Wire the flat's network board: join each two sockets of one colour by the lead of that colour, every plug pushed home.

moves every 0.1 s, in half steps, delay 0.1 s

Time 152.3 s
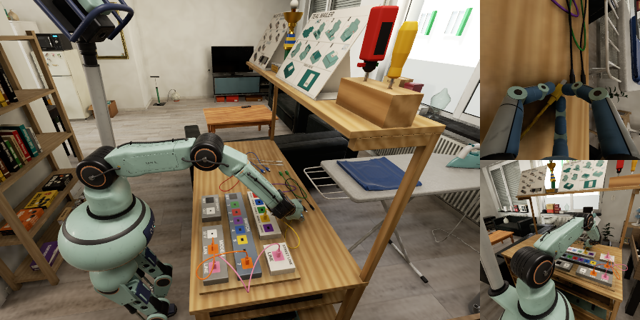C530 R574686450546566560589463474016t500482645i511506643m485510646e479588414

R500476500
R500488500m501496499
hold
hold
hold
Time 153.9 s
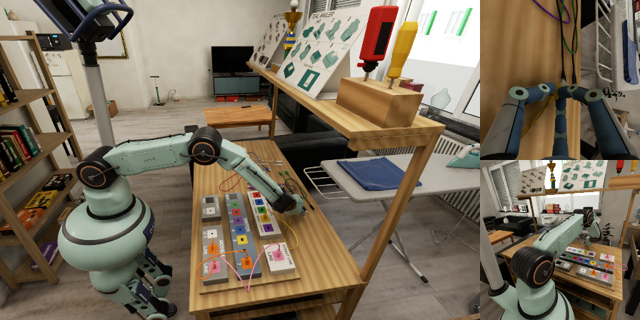C530 R574681450546566560589462474008t500484646i505503641m488508645e478584415

R493482496t500509496i499499500m504491497
R490462492t500507497i500500501m502491498
R485444489500502502500t500509496i499500500m504490496
R478432485499502504500t500511495i497499498m507489494
R473420482500502508500t500512494i496498497m508489494
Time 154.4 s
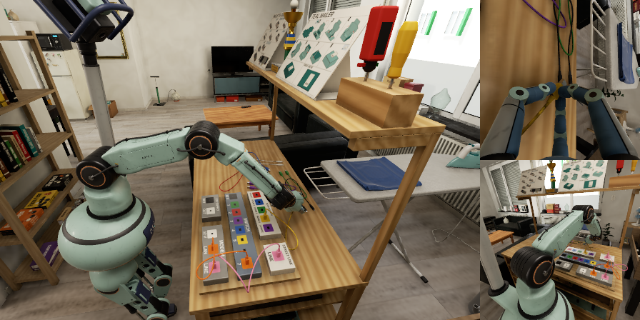C530 R571672448546566560589463473008t500484646i505503642m488508645e474572413

R468414479501504512500t500513493i495496496m509487493
R463414474500504516500t500515492i494496495m511486491
R461416472497504521500i494496496m512486491
R456420469493506524500t500516492i495496497
R451424464492510527500i496497498m511485491
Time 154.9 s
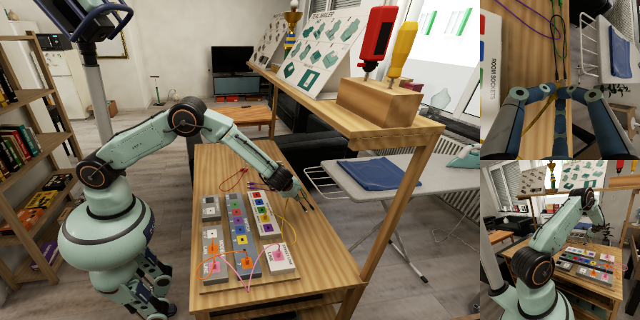C530 R562649441539573557592475469005t500484646i502501639m489507645e464552411

R443438458488512529500
R436452453485514534500
R429472449482518537500
R424488446478522540500t500516491i497498498m510484491
R423498444477524540500
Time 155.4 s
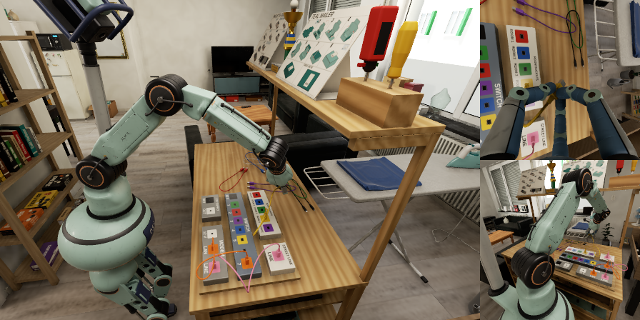C530 R544636429523588542591497458005t500484646i502501640m489507645e452539411

R423500442472526539500
R423500444469526536500
R424502446468526532500t500517491i498498499m509484491
R424510446468526532500
R431522448468524530500
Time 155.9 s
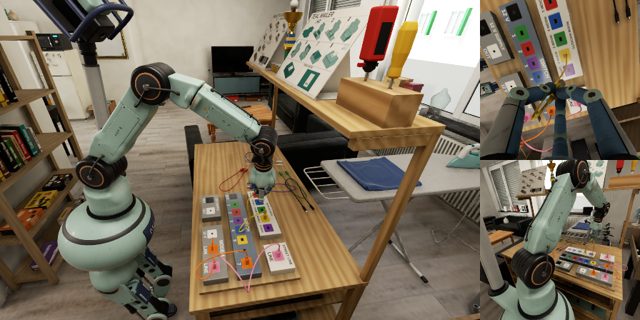C530 R523636413500599516576510436005t500484646i502501640m489507645e446533412

R443548458468520532500
R458572469472516531500t500517490m508483491
R477584481481510525500
R487582489490504519500t500515491i502500501m506485493
R492572494497502515500t500512494i505501503m504488496
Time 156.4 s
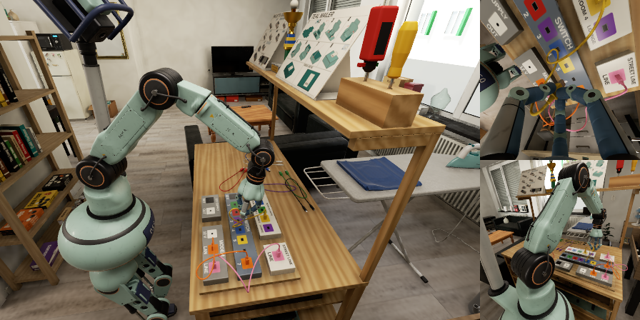C530 R510653403476597495563512423005t500484646i502501640m489507645e455542412

R497558497500502510500t500513493m504488495
R500542498499500506500i502500501m505488495
R500528500499500504500t500509495i498501499m504491496
R498516500500500502500t500507497i500502500m503492497
R500508500i500502500m505491496
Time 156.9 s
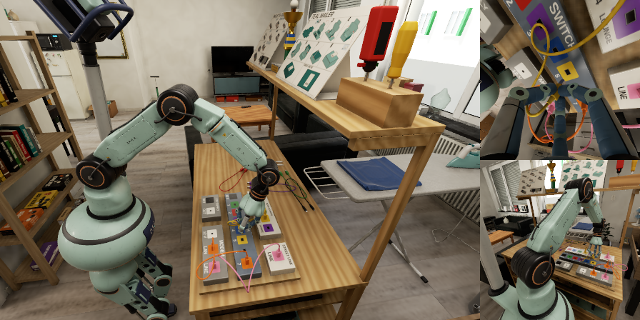C530 R509665403468595494561516423008t500485645i505502642m486508646e462550412

R500502500t500509496i498500499m507490495
Rt500507497i500501501m504492497
hold
hold
R500502500498498500500i501500500
R500508500496492499500
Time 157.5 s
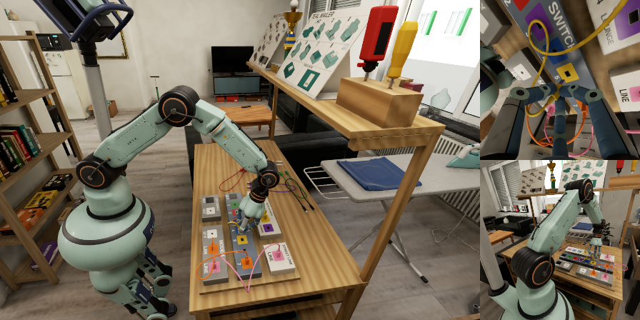C530 R509666403468595494561516423009t500485645i506504643m486508646e462550412

R500512502494488499500
R500512502494488499500
R500510502496490499500
R498510500496490499500
R498512500496492499500
